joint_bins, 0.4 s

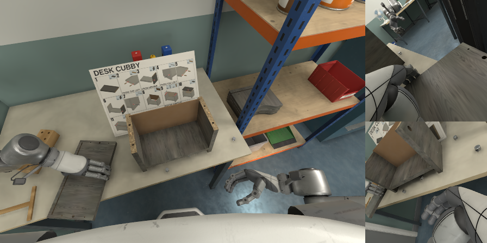R joints 6 81 -83 127 11 12 109, 224 -193 863, -45 84 -30, 84 29 -45, 46, tips 14 20 134, 25 82 135, 6 82 135, -12 83 131. L joints 35 83 -88 103 -51 35 70, 350 354 808, 1 3 -100, 15 99 3, 104, tips 6 35 117, 23 -136 118, 6 -136 119, -11 -136 115. Torso joints 795. Base. Head -5 56. Camera 123 -7 1482, 56 -5 -83, -9 -100 0

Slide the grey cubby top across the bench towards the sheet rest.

128 129 128 129 128 128 128 113 128 128 128 128 128 128 128 128 128 128 128 128 146 119 118 123 110 157 109 255 128 128 128 128 128 128 128 128 128 127 129 129 126 128 128 128 128 128
